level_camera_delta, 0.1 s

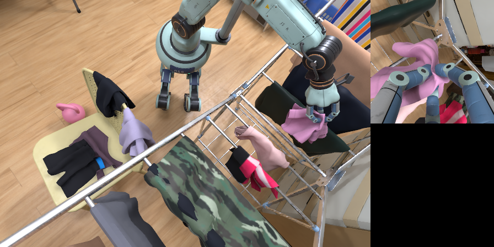R 541 598 255, 50 76 -42, -29 -31 -91, 3, tips 0 -6 147, 8 7 148, -10 7 147. Camera 1552, 10 94 34, 99 -10 0

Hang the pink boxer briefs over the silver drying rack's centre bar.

R501505501501490499534t500529480i466478469m534480471
